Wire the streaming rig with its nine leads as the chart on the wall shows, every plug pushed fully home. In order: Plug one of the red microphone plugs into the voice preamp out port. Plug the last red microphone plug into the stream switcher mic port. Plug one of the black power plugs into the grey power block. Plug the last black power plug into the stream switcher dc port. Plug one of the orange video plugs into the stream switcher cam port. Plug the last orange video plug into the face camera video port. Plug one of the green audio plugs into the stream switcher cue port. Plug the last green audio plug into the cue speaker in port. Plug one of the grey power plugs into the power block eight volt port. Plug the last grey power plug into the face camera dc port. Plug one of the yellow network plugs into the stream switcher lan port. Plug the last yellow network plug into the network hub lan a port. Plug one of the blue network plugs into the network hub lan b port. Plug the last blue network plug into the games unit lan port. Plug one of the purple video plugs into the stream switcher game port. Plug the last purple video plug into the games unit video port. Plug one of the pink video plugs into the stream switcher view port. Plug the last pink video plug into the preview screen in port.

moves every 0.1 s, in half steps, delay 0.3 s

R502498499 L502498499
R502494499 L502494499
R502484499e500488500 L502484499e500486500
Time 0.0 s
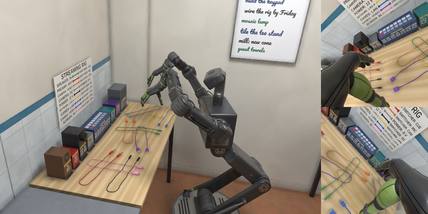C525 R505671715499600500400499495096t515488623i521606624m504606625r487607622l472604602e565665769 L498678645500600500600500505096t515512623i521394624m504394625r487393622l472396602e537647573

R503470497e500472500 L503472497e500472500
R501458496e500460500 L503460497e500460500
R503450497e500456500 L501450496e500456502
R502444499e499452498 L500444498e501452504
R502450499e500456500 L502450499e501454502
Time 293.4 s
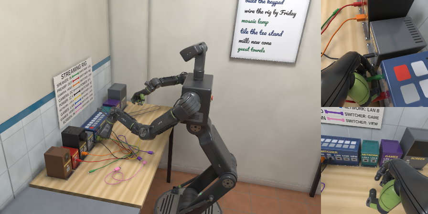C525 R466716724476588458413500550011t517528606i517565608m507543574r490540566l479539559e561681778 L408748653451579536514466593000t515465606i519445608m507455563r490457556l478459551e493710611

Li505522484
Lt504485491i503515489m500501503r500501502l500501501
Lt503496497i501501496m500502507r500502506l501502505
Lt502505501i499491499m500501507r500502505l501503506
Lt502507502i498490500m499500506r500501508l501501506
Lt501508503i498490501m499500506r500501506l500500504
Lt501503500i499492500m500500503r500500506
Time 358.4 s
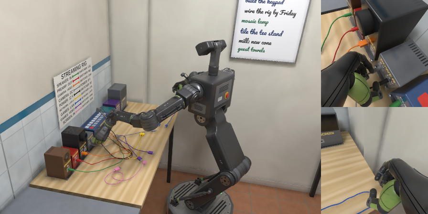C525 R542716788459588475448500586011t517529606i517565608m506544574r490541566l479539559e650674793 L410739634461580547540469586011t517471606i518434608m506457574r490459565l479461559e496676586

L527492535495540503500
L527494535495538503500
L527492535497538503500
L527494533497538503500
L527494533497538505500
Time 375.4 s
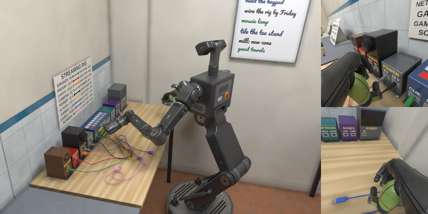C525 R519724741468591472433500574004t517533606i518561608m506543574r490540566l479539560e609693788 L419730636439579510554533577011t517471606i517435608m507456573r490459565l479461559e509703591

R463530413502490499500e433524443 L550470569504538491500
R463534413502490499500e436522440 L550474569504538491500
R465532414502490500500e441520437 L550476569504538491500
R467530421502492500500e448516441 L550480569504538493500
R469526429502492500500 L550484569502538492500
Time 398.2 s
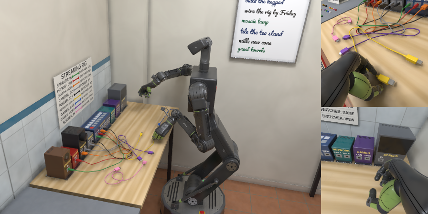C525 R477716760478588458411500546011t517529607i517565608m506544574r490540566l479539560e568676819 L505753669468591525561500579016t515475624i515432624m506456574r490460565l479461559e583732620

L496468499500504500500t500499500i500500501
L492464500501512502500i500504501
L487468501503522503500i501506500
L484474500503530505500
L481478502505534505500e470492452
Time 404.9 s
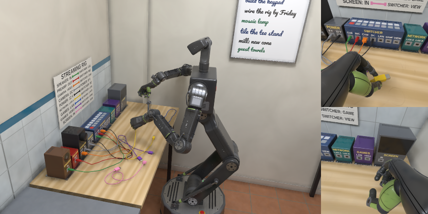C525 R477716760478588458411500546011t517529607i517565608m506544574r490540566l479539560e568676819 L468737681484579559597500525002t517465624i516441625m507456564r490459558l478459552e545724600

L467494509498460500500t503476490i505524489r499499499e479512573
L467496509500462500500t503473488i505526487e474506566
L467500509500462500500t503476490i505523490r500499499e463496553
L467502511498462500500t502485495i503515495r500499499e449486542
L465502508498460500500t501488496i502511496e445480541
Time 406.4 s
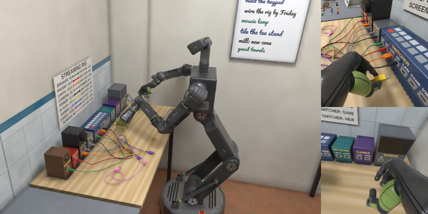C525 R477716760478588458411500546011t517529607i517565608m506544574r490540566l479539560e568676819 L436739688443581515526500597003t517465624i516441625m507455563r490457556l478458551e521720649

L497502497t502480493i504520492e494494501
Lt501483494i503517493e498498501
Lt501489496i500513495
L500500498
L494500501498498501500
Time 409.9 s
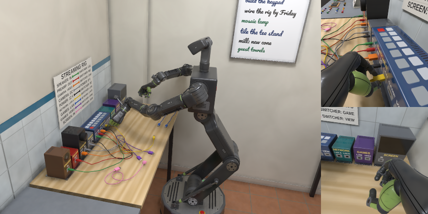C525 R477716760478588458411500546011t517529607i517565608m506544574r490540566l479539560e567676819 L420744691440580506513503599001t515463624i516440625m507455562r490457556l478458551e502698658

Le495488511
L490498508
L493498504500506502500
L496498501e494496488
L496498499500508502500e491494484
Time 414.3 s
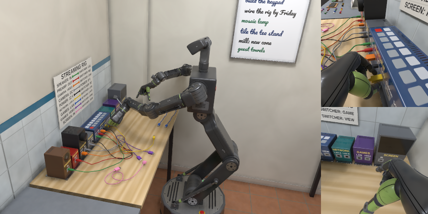C525 R477716760478588458411500546070t515488622i515602625m506544574r490540566l479539560e568676819 L419744692439579507516504599008t512467623i515433626m507455563r490458556l478458551e499694656

L522448485500510500500m500502504r500500502l500500502
L531446472500520498500t501501500r500500502
L538452462501530496500m499500502r500500502
L539460456499536496500m499499502r500500502l500500502
L539464456499538496500r500500502e503490392
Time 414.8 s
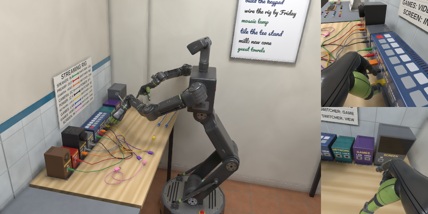C525 R477716760478588458411500546070t515488622i515603625m506544574r490540566l479539560e568676819 L422736690440579510521504598009t514470624i515435626m507458571r490460563l478460556e498695649

L541466458499540496500
L540466460499540496500m500499501l501500501
L541466458499538496500m500499501
L539468458497538495500
L539472458497538495500
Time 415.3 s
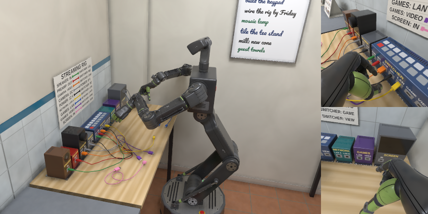C525 R477716760478588458411500546071t515488622i515603625m506544574r490540566l479539560e568676819 L433726680449582528552503585010t515471624i515435626m506457573r490460566l478460559e498694620

L539474458497538495500l500501500e531462413
L539476458497540495500
L538478460497540495500
L540480460497538497500
L538480460497538497500
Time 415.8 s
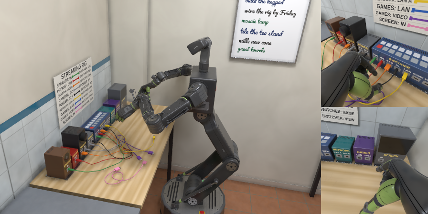C525 R477716760478588458411500546071t515488622i515603625m506544574r490540566l479539560e568676819 L444719669465584541578502562010t515471624i515435626m506457574r490460566l479461559e505687596

L538482462497538497500
L535482463497536497500
L532484466497534497500
L524486475498526500500
L518490484500516500500
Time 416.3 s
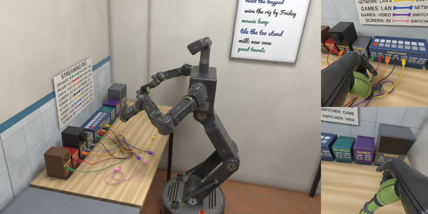C525 R477716760478588458411500546071t515488622i515603625m506544574r490540566l479539560e568676819 L454714659484587547595501531010t515471624i515435626m506457574r490460566l479461559e518677577

L510494492500508500500
hold
hold
hold
hold
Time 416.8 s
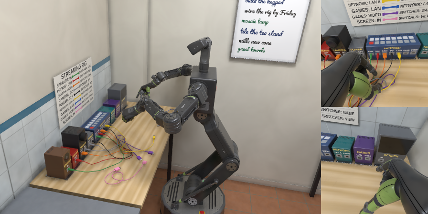C525 R477716760478588458411500546071t515488622i515603624m506544574r490540566l479539560e568676819 L459712655492588548599501514010t515471624i515435626m506457574r490460566l479461559e527671569

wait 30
B501505502
B501513506
B502522510
B503530513
B505538516
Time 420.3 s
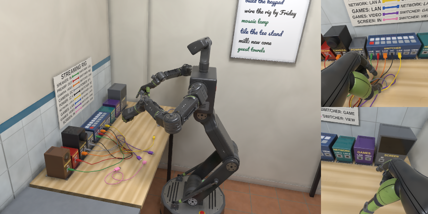C525 R477716759478588457411500546071t515488622i515604624m506544574r490540566l479539560e567676819 L459712654492588547599501515010t515471624i515435626m506457574r490460566l479461559e526671568

B505544519
B505550522
B506556525
B506560527
B506563528
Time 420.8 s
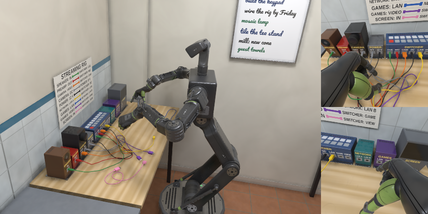C525 R467716733481588456409500541071t515488622i515604624m506544574r490540566l479539560e556676801 L456712627489588547598501521010t515471624i515435626m506457574r490460566l479461559e529670548

B506565528
B507566529
B507565528
B506563528
B506560527
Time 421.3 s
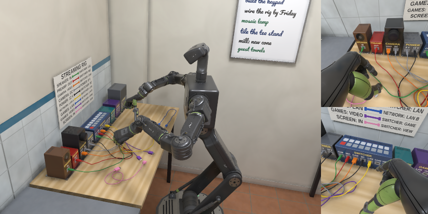C525 R456716688485588455405500531071t515488622i515604624m506544574r490540566l479539560e537676766 L455712582485588546595501530010t515471624i515435626m506457574r490460566l479461559e535670512

B506556525
B505551522
B504545520
B504539517
B504531514
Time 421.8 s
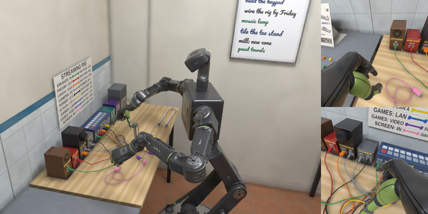C525 R448716644490588454402500522071t515488622i515604624m506544574r490540566l479539560e522676729 L459712538480588544592501540010t515471624i515435626m506457574r490460566l479461559e545670476

B503523510
B502514506
hold
hold
hold
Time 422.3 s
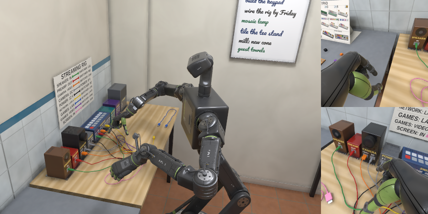C525 R446716620492588453401500516071t515488622i515604624m506544574r490540566l479539560e514676706 L462712514478588543590501545010t515471624i515435626m506457574r490460566l479461559e553671455

hold
hold
hold
hold
hold
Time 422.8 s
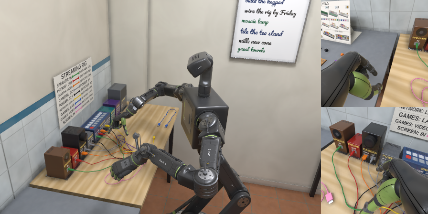C525 R446716620492588453401500516071t515488622i515604624m506544574r490540566l479539560e514676705 L462712515478588543589501545010t515471624i515435626m506457574r490460566l479461559e553671454

hold
hold
hold
hold
hold
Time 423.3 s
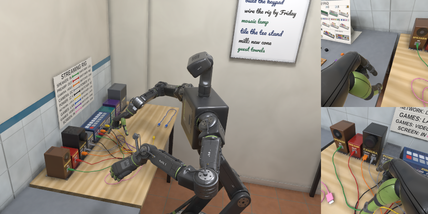C525 R446716619492588453401500516071t515488622i515604624m506544574r490540566l479539560e514676705 L462712514478588543589501545010t515471624i515435626m506457574r490460566l479461559e553671454

hold
Re503516497
Re508534494
R502498499e511546490
R502498499e511550486
Re512554482
Re513558478
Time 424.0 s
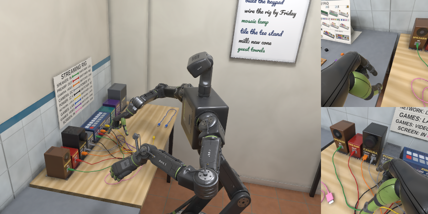C525 R446716620492588453401500516071t515488622i515604624m506544574r490540566l479539560e515679704 L462712514478588543589501545010t515471624i515435626m506457574r490460566l479461559e553671454

Re512562474
R502498499e514564468
Re513566462
Re515568454
Re515570446
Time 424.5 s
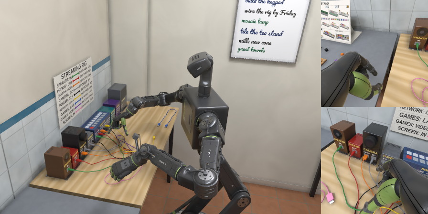C525 R446716620492588453401500516071t515488622i515604624m506544574r490540566l479539560e518693699 L462712514478588543589501545010t515471624i515435626m506457574r490460566l479461559e553671454

Re514566440
Re511564433
R500496498500498500500e511562427
R502498499e507542442
R502498500e504518474
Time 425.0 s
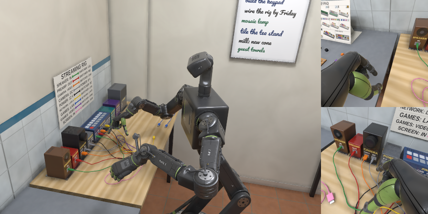C525 R446716620492588453401500517071t515488622i515604624m506544574r490540566l479539560e522711686 L462712514478588543589501545010t515471624i515435626m506457574r490460566l479461559e553670454

hold
hold
hold
hold
hold
R508502518502500500500t500508502i500496501
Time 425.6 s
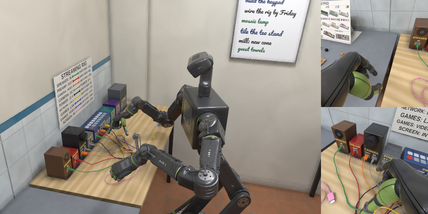C525 R447716619493588453401500516071t515488622i515604624m506544574r490540566l479539560e524720675 L462712514478588543589501545010t515471624i515435626m506457574r490460566l479461559e553670454

R516508539504498501500t500515502i500488501
R525514561504496499500i500488501
R533520578506496499500i500492499
R542524586508496500500i500492499
R552528586509496498500t500502498i500490500
R564530577507496497500t500508499i500488500
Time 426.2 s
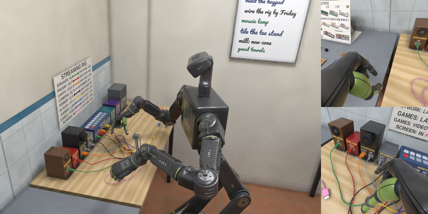C525 R449718627493589455401500515053t515500626i515592626m506544574r490540566l479539560e529719681 L462712514478588543589501545010t515471624i515435626m506457574r490460566l479461559e553670454

R573530566506496499500t500511500i500488500
R583530556506496499500t500511500i500488500e614490506
R589530549506496499500t500511500i500495500e619490493
R592532544504496499500t500509500i500495500e621484483
R593532542504496499500t500498500e621478475
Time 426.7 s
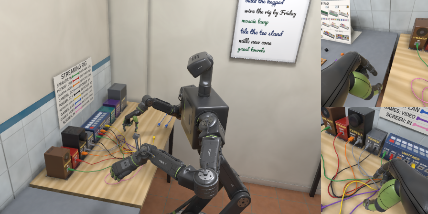C525 R464726648495592461401500511035t515510624i515577625m506544574r490540566l479539560e554714693 L462712514478588543589501545010t515471624i515435626m506457574r490460566l479461559e553671454

R593532542504498499500t500502500i500492499m500500499r500500499l500500499e617470465
R591532542504498499500t500504500i500499500m499500500r500500501l500499500e612462460
R586530538504498499500t500506499i500496499r500499500e597460455
R576526534504498499500t500512498i501492498m500500498r500500498l500500498e578482438
R558520526504498499500t500502500i500502500m500500501r500501500l500501500e550504434
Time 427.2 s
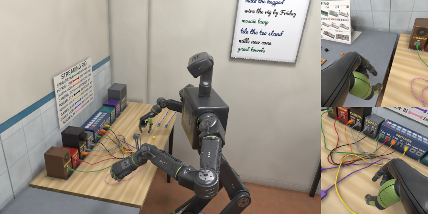C525 R488734660497594466400499508022t515518625i515568625m506544574r490540566l479539560e587709687 L463712514478588543589501545010t515471624i515435626m506457574r490460566l479461559e553671454

R539516517502498499500m500500501r500500501e527514445
R519508508l500500501e511510470
hold
hold
hold
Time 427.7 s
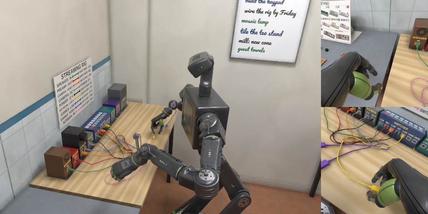C525 R506741669498595469400499506013t515527624i516566625m506543574r490540565l478539559e605706672 L463712514478588543589501545010t515471624i515435626m506457574r490460566l479461559e553671454

hold
R498500500
hold
R498500501
hold
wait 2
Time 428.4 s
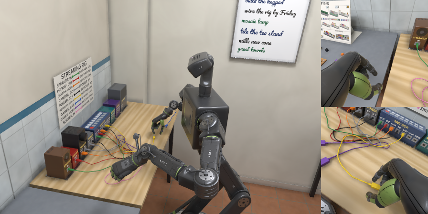C525 R507742669498595469400500506016t515525624i516568625m506544574r490540566l478539559e605706671 L463712514478588543589501545010t515471624i515435626m506457574r490460566l479461559e553671454

R491510502500496500500t500504500i500498500
R482520506500494500500t501509498i501493498m500500498r500501498l501500499
R477528509500492500500t500504499i500497499m500500499r500501500l501500500
R477532509500492500500t500497500i499502500m500500501
R482532506500494500500t499495501m500500501r500500501
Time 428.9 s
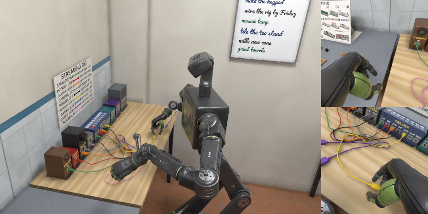C525 R506743669499595469400500504013t515527624i516567625m506543574r490540566l478539559e605707672 L463712514478588543589501545010t515471624i515435626m506457574r490460566l479461559e553671454

R491528504i499502501m500500501
R496524501
R500522500
R500512500
R502508500
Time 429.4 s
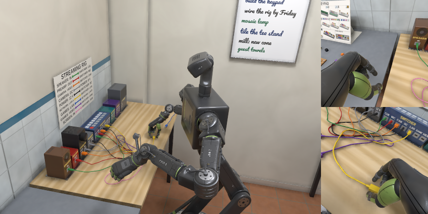C525 R501751671500595469400500499014t515527624i515567625m506543574r490541566l479539559e599710675 L463712514478588543589501545010t515471624i515435626m506457574r490460566l479461559e553671454

Ri500501500
hold
Rt500505500i500497500
R504506501t500504500
R506504501
Rt500505500i500495500
hold
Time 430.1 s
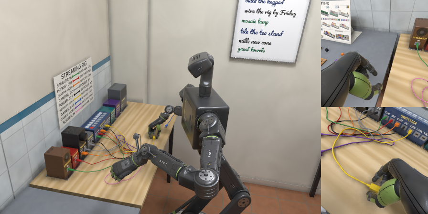C525 R501752671500595469400500499014t515527624i515567625m506543574r490540566l479539559e599710674 L463712514478588543589501545010t515471624i515435626m506457574r490460566l479461559e553671454

Rt499504500i500495500
Rt500504500i501493500
Rt500504500i501493500
Rt500504500i501492499
R504504501499498498500t500504499i500491498
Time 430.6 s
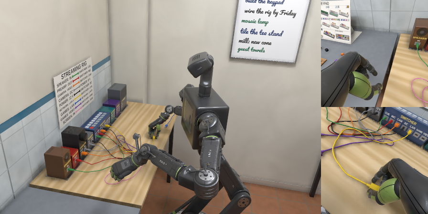C525 R501752671499595469400499499007t515533624i515565626m506543574r490540566l479539559e600710674 L463712514478588543589501545010t515471624i515435626m506457574r490460566l479461559e553671454

R504496511500494498500t501514494i502482493m500500498r500500498l500500498
R503486523501490496500t503524489i505473488m500500497r500500497
R501478531502484499500t503525489m500500497l500500497
R500478535502478499500t502517494i503484494m500500497r500500497
R501484539502472499500t501513496i502488496m500500497r500500497l501501498
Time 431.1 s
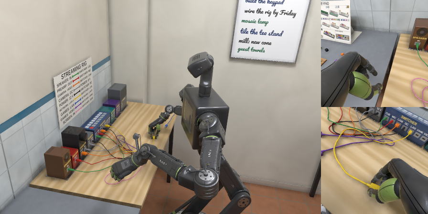C525 R502752672500595469400499497002t515535625i515560626m506543574r490540566l479539559e599709675 L463712514478588543589501545010t515471624i515435626m506457574r490460566l479461559e553671454

R501490541502466500500m500500497r500500497l501501498
R500494543502464500500m500500497r500500497l501501498
R498496543502464500500m500500497l500500498
R498496543501462502500m500500497r500501497l500500498
R498496543501462502500
